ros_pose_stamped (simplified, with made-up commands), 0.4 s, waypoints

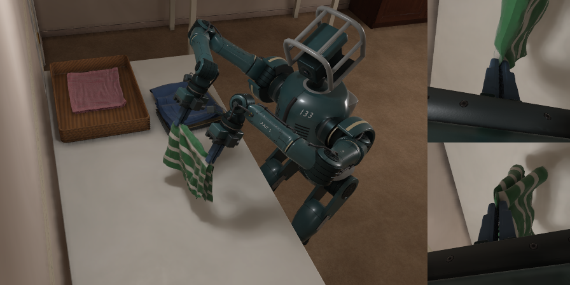R 495 -157 1060, 48 0 -88, -88 0 -48, 4. L 498 47 1060, 47 0 -88, -88 -1 -47, 3. Base. Camera 1150 917 2097, -45 -60 -66, -83 55 7
right_pose: {position: {x: 0.4955, y: -0.1573, z: 1.0604}, orientation: {x: -0.687, y: 0.684, z: -0.175, w: 0.174}}
right_gripper: {position: 0.0038}
left_pose: {position: {x: 0.4980, y: 0.0465, z: 1.0600}, orientation: {x: -0.689, y: 0.684, z: -0.171, w: 0.169}}
left_gripper: {position: 0.0034}
base: {forward: 0.0000, left: 0.0000, turn_left: 0.000}

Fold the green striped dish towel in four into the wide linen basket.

right_pose: {position: {x: 0.4954, y: -0.1579, z: 1.0603}, orientation: {x: -0.687, y: 0.683, z: -0.175, w: 0.173}}
right_gripper: {position: 0.0054}
left_pose: {position: {x: 0.4975, y: 0.0458, z: 1.0601}, orientation: {x: -0.690, y: 0.683, z: -0.171, w: 0.169}}
left_gripper: {position: 0.0000}
base: {forward: 0.0019, left: -0.0291, turn_left: -0.024}
